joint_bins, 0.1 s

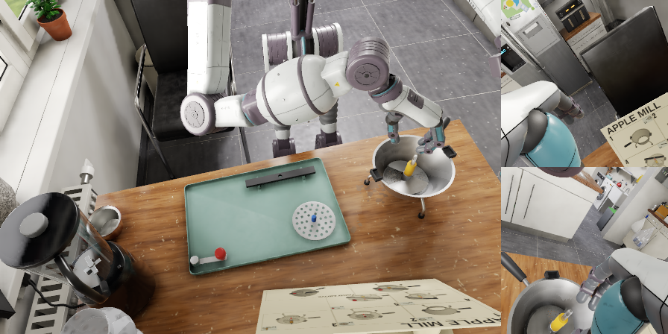R joints 41 17 -56 121 33 -81 13, 459 171 972, 2 5 -100, 51 86 5, 39, tips 21 28 153, 34 87 155, 9 87 154. L joints 62 29 -31 101 33 -98 33, 771 184 1175, 0 0 -100, -100 0 0, 119, tips 22 14 152, 30 -130 154, 6 -130 154. Torso joints 560. Camera 962 -180 1645, -59 -5 -81, 8 99 -12

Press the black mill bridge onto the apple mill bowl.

120 135 130 135 119 127 136 86 128 128 128 128 128 128 128 128 128 128 128 128 128 128 128 128 255 128 128 128 128 128 128 128 128 128 128
